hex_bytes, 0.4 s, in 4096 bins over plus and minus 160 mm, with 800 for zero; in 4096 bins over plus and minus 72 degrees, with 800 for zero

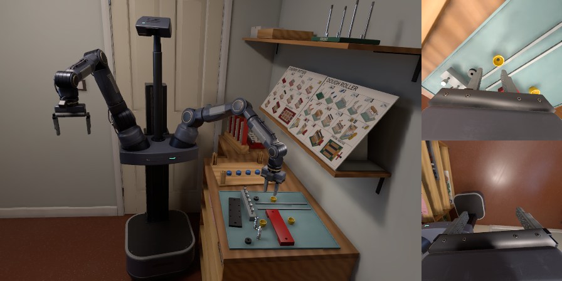R -569 423 1070, 0 100 0, -96 0 -28, 110. L 346 701 1125, 0 100 0, 78 0 -62, 42. Base. Camera 772, 2 37 93, 100 -7 0

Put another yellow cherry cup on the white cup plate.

8008008008008008000009048A98768008008009EE800800800
